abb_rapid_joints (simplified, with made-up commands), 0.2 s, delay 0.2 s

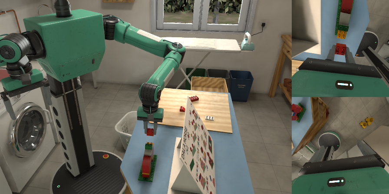R joints 124 74 -107 122 -74 98 -132, 445 -370 412, 0 0 -100, 0 -100 0, 110. L joints 74 24 -90 93 -105 85 14, 578 57 145, -1 1 -100, -82 -57 0, 31. Torso joints 780. Base. Camera 1193 -569 840, -62 60 -50, 71 71 -2
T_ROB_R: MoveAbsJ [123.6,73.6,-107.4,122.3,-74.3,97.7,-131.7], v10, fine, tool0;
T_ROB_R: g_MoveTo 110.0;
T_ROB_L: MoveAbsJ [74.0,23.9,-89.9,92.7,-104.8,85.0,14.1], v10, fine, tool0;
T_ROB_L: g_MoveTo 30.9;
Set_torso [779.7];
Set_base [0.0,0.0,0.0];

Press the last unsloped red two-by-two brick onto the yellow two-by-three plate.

T_ROB_R: MoveAbsJ [123.7,73.6,-107.4,122.4,-74.2,97.7,-131.6], v10, fine, tool0;
T_ROB_L: MoveAbsJ [72.6,19.0,-90.6,85.6,-106.3,82.9,12.2], v150, fine, tool0;
T_ROB_L: g_MoveTo 0.3;
Set_base [0.0,0.1,0.0];
